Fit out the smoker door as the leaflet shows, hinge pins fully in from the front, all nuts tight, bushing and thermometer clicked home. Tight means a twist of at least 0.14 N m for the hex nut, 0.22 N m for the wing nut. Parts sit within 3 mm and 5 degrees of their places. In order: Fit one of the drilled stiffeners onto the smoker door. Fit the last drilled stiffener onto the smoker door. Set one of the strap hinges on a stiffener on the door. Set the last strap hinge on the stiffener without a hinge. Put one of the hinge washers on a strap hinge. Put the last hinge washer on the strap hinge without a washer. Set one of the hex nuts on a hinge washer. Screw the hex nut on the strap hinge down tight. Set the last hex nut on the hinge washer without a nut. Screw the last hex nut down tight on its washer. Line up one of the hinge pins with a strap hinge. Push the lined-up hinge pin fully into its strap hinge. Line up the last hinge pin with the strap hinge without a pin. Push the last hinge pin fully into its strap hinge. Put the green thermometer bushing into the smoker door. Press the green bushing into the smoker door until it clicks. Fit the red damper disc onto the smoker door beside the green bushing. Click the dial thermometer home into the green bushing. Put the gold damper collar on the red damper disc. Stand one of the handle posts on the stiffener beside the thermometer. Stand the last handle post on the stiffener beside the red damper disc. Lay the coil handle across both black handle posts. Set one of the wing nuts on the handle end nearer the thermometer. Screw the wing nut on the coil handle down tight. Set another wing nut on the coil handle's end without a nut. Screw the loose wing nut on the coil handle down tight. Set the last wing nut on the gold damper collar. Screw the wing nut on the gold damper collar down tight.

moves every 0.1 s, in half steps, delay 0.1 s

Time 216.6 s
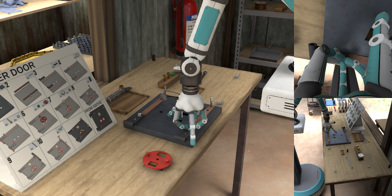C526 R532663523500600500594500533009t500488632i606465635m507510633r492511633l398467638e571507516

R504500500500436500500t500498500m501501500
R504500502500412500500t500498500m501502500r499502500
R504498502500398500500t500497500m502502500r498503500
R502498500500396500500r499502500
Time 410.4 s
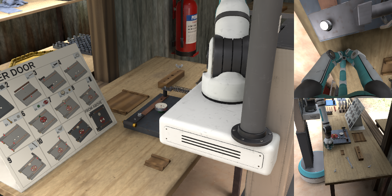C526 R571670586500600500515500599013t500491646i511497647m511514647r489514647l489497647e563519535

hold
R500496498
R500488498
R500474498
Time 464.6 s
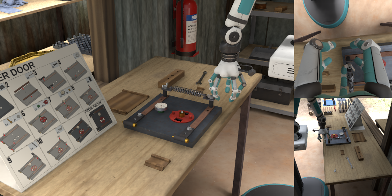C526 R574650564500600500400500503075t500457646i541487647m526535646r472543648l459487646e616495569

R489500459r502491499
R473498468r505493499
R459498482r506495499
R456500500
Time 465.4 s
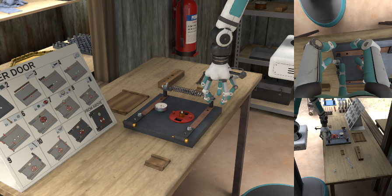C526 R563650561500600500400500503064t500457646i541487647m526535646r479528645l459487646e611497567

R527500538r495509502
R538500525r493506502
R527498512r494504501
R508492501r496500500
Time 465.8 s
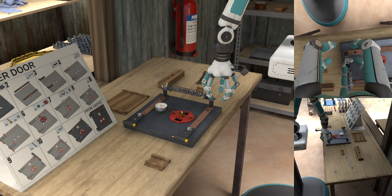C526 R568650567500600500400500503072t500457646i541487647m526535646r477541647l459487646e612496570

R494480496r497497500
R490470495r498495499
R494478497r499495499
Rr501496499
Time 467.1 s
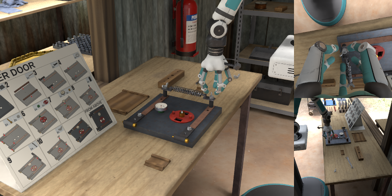C526 R560645569500600500400500508048t500469646i530490647m519526646r480527646l470490647e614495571

Rt500501500i498501500m499499500
Rt500504499i493502498m496495498r502497498l507502498
Rt500501500i499500500m499499500r501499500l501501500
Rt500502500i497501499m498497499r502497499l503501499
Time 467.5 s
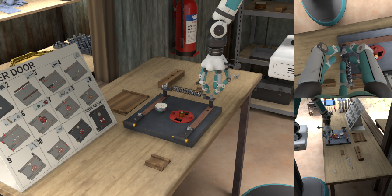C526 R560645569500600500400500508040t500472646i525492646m516522646r484523646l474491646e614495571

Rt500498501i502500501m501502501r499502501l498500501
Rt500499501i502500501m500501501r500500501
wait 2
R502502502t500504500i496501500m499497500r501498500l503501500
R504506502500496502500t500506500i495501500m497496500r503496500l505501500
R504506500500494502500t500506500i494502500m497496500r503496500
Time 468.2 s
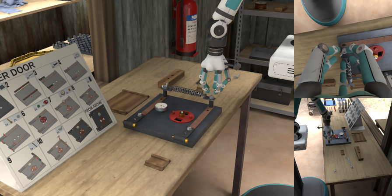C526 R560645569500600500400500508037t500473647i525492647m516522647r485522647l475492647e614495571

R502506500500496500500t500505500m497496500r503496500l505501500
R502510500t500505498i493502497m496494497r504494497l506502497
R502516502t500516491i479507487m487482488r513482488l521507488
R502516502t500501500i498500500m500499500r501499500l501500500
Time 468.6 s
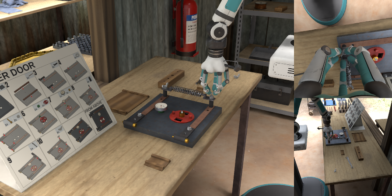C526 R561647569500600500400500505025t500480647i519494647m512517646r488517646l481494646e612496571

R502512500t500506497i491503496m495493496r505493496l508503496
R504508500t500493504i509497505m505506505r495507505l492498505
R504508500500502500500r493509506
R504504500500514500500r491510508
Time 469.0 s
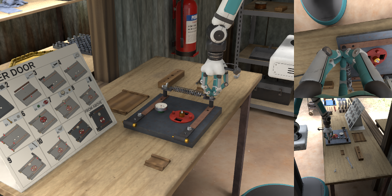C526 R560650569500600500400500505009t500486644i510496643m508511643r495508641l488496643e610498571

R504502500500528500500r490510507l496499502
R504500500500536500500r495504503
R502498500500536500500r500499499
R502498500500536500500r502497498
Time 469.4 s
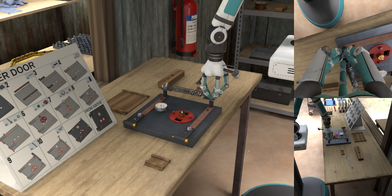C526 R561651569500600500403500523025t500481647i518493646m511515647r486519649l482494647e609498571

R502498498500536502500
R502498498500536502500i501503500r502496498
R502498500500538500500r502495498
R502498500498538500500i502505500r502494498
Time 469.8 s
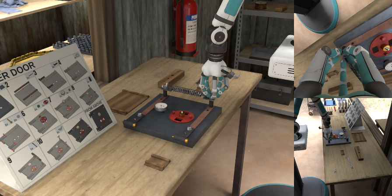C526 R561651569500600500412499548025t500481647i517491646m511515647r487519648l482494647e609498571

R502498498498536500500r502494498
R502498498500536500500i502505500
R500498498500536500500r502494497
R500498500500536500500i502505500
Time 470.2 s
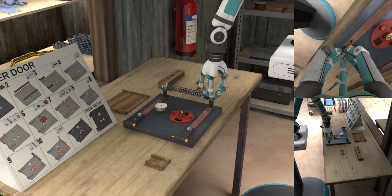C526 R561651568500600500429500570024t500481647i518492647m511515647r488518648l482494647e609498571

R500498500500534500500r502493497
R502498500500522502500i502506500
R502498500
Ri502507500r501493497
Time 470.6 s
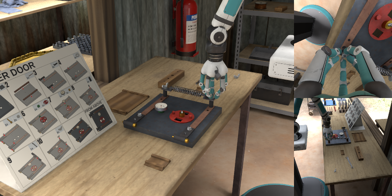C526 R561651568500600500447500585023t500481647i518492646m511515647r489517647l482494647e609498571

hold
R502498500500504500500
R500498500500516500500i502507500r501492497
R500498500500530500500i502507500
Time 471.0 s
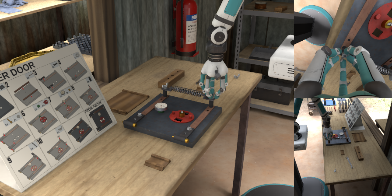C526 R561651568500600500448500585023t500481647i518493647m511515647r489517647l482494647e609498571

R500498500500536500500
R500498500500538500500i502508500
R500498500500538500500
R500498500500538500500r501491496
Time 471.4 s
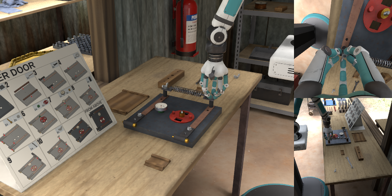C526 R560651568500600500470500595023t500481647i518493647m511515647r489517647l482494647e609498570

R500498500500540500500i503509500
R500498500500536500500
R500498502500522500500i504510500r501490496
R502498502r501489496
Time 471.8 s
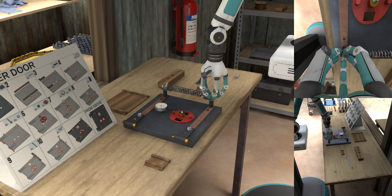C526 R560651567500600500497500600024t500481647i517492647m511515647r489518647l482494647e609498570

Ri505512500
Ri505512499r501488495
R502498502500504500500i505513499r500487495
R500498502500514500500
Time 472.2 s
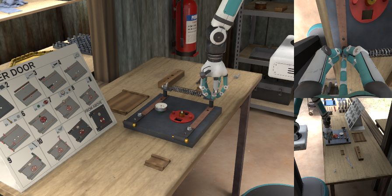C526 R560651567500600500500500600023t500481647i517492647m511515647r489518647l482494647e609498570

R500498502500522502500i505514499r500487495
R500498502500526502500i506514499r500486495
R500498502500528500500i506515499
R500498502500530500500r499485494
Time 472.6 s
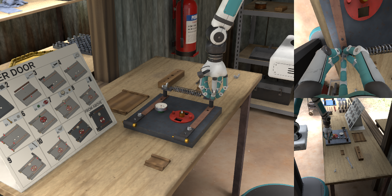C526 R560651567500600500512500599023t500481647i517491646m511515647r490518647l482494647e609498570

R500498502500528500500i507516500
R500498502500518500500
Rr498482493
Ri509521500
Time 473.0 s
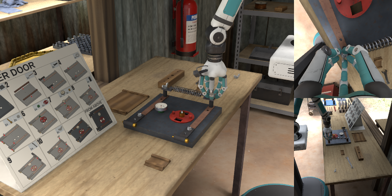C526 R560651567500600500528500596024t500481647i515488646m511515647r492521647l482494647e608498570

Ri510522500r498481493
R502498502500500500500r497480493
Ri510521500r497479492
Ri510521500
Ri510522500r496478492
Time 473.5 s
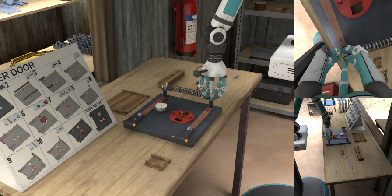C526 R560651567501600501527499596024t500481647i516489646m511515647r492521647l482494647e608498570

Rt500499500i512522500m500501500
R502498502498494502500t500496500i516521499m503504500r493481492l496499500
R502498504498478502500t500492500i521520499m505507500r490484492l493498500
R502498504500468502500t500490500i526519498m506509500r487487492l490497500
R502496504500466500500t500491500i529519498m506508500r484490493l491497500
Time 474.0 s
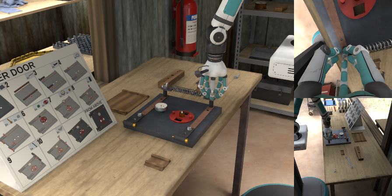C526 R560651567500600500519500598029t500477647i518490645m513518646r490520646l479493647e609498570

R500494504500466500500i530518499r483491495
R502496504500466500500i523515499r487494497
R504494500500476500500i496490502r495502501
R502486500i486484503m503501501r505512506
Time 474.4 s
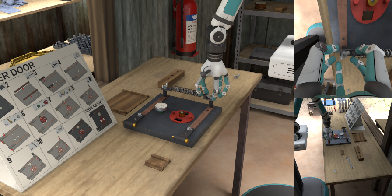C526 R560650568500600500493500600045t500468647i546509644m517526646r474511640l470490647e609498571

R502472500500500500500i485485502m503500501r508513506
R504460504500508502500m503499500r507510504
R521464534500530500500i495496500m500499500r504505502
R538476574500554500500
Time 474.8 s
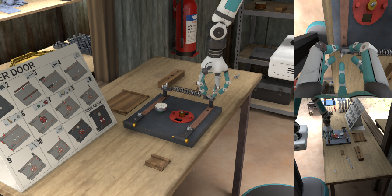C526 R560645568499600500491500600048t500468647i533492647m520527647r479524646l470490647e614495571

R545486604500568500500r501501500
R546494620500574500500
R546500624500574500500
R545500626500572498500
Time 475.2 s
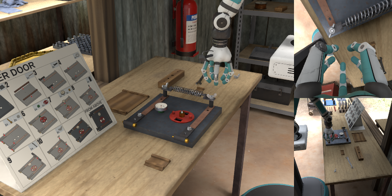C526 R568642588499600499537501593048t500468647i530490647m519526647r481526647l470490647e622492579

R552500623502572498500
R558500619502570500500
R570500614502570500500
R579500611502572498500
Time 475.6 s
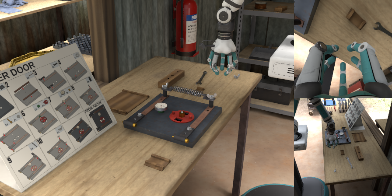C526 R579642614499600499579501561048t500468647i530490647m519526647r481526646l470490647e625492589

R581500609502574498500
R577500609502576498500
R573500613502574498500
R566502616502574498500
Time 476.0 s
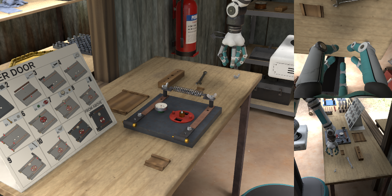C526 R595642638499600499600501510048t500468647i530490647m519526647r481526646l470490647e631493598

R555524603500578498500
R543554582500580498500
R526570550502560498500
R510572519502534498500
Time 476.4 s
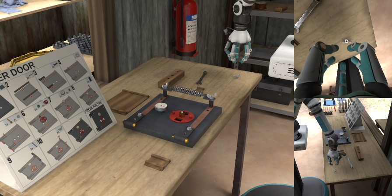C526 R607647659499600499589500454048t500468647i530490647m519526647r481526646l470490647e632498613

R502560502502514500500
R500544498
R500522498
R500506498
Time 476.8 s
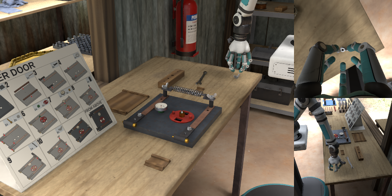C526 R608661662500600499580500440048t500468647i530490647m519526647r481526646l470490647e628506623

hold
hold
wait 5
R500500498
hold
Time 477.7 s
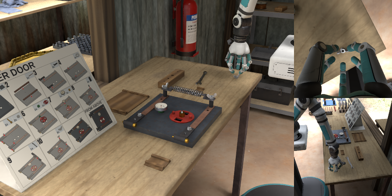C526 R608662662500600500580500441048t500468647i530490647m519526647r481526646l470490647e628507623

R502498498
hold
hold
R502498498500464500500
R502498496500428500500
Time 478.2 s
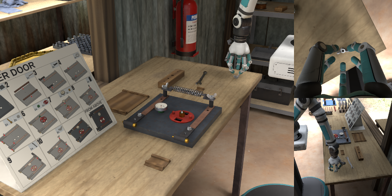C526 R608662662500600500580500441048t500468647i530490647m519526647r481526646l470490647e628507623

R502496496500416500500
R502496496502416500500
R502496498502414500500
R502496498500414500500
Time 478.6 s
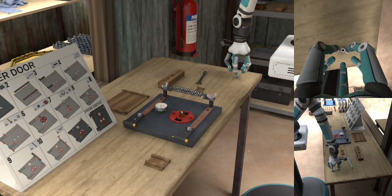C526 R608661661500600500600500494048t500468647i530490647m519526647r481526646l470490647e628506623

R502496496500414500500
R502496496500414500500
R504498496500414500500
R504498498500414500500
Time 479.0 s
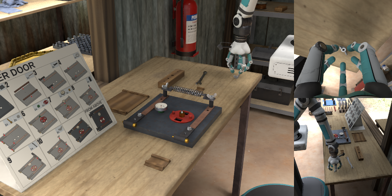C526 R608661661500600500583500556048t500468647i530490647m519526647r481526646l470490647e628506622

R502496498500414500500
R502496496500414500500
R502496496500416500500
R502496496500416500500
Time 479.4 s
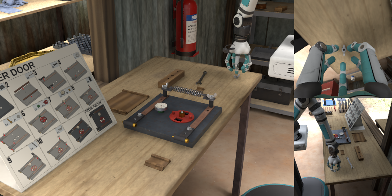C526 R608660660500600500532500595048t500468647i530490647m519526647r481526646l470490647e628505622

R502496496500414500500
R502498498500416500500
R502504498500430500500
R502508498500448500500
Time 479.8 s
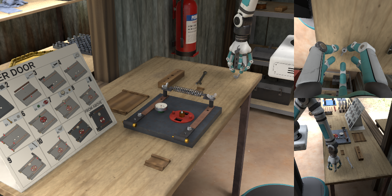C526 R608660660500600500470500595048t500468647i530490647m519526647r481526646l470490647e628505621

R502506498500470500500
hold
hold
hold
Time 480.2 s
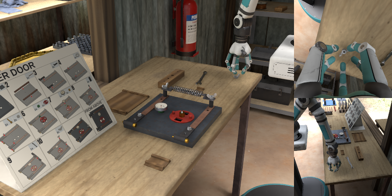C526 R609661660500600500447500585048t500468647i530490647m519526647r481526646l470490647e628506622

hold
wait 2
R502516500500502500500t500504500i497501500m497497500r502497500l503501500
R502532500t500505500i495502500m496496500r503496500l505502500
R502532498500502500500t500505500m497495500
